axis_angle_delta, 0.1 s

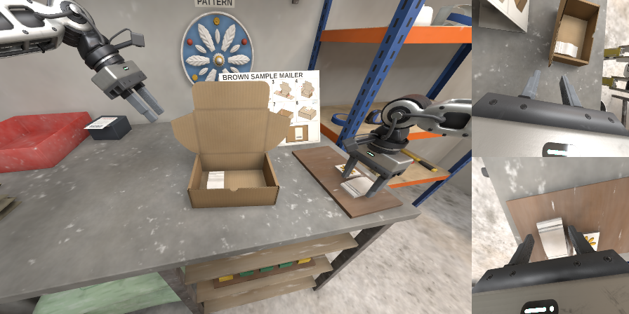R 439 -347 45, 0 0 -100, 96 29 0, 68. L 527 213 215, 2 -50 -87, -100 -5 0, 40. Base. Head 0 37. Camera 127 0 374, 80 0 -61, 0 -100 0

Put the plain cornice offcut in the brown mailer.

right position: 0.0 0.0 -1.7; rotation: 0.02 -0.22 0.97 0.3
left position: 0.0 0.0 0.0
base: 0.0 0.0 0.0
